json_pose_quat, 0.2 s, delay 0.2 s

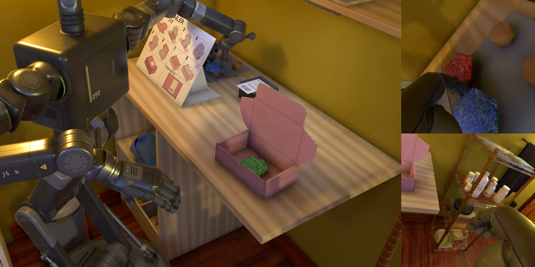R 372 -278 1130, 8 24 -97, 91 38 17, 80, tips 15 -1 124, 21 94 126, 4 95 126, -13 95 122, -28 96 107. L 138 740 952, -11 -15 -98, 81 -59 0, 82, tips 15 0 124, 24 -96 126, 7 -97 125, -9 -39 59, -21 -39 54. Base. Camera 710 -866 1797, -30 76 -58, 92 39 4
{"right": {"position": [0.372, -0.278, 1.130], "rotation": [0.031, -0.543, -0.830, -0.126], "gripper": 0.080, "thumb": [0.015, -0.001, 0.124], "index": [0.021, 0.094, 0.126], "middle": [0.004, 0.095, 0.126], "ring": [-0.013, 0.095, 0.122], "little": [-0.028, 0.096, 0.107]}, "left": {"position": [0.138, 0.740, 0.952], "rotation": [0.044, 0.887, 0.452, -0.083], "gripper": 0.082, "thumb": [0.015, 0.000, 0.124], "index": [0.024, -0.096, 0.126], "middle": [0.007, -0.097, 0.125], "ring": [-0.009, -0.039, 0.059], "little": [-0.021, -0.039, 0.054]}, "base": [0.000, 0.000, 0.000]}

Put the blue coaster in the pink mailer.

{"right": {"position": [0.373, -0.278, 1.130], "thumb": [0.015, 0.000, 0.124], "ring": [-0.013, 0.096, 0.122], "little": [-0.028, 0.096, 0.106]}, "left": {"position": [0.140, 0.741, 0.989], "rotation": [0.044, 0.889, 0.448, -0.083], "gripper": 0.067, "thumb": [0.015, -0.019, 0.125], "index": [0.023, -0.088, 0.127], "middle": [0.006, -0.089, 0.125], "ring": [-0.010, -0.041, 0.057], "little": [-0.021, -0.040, 0.052]}}
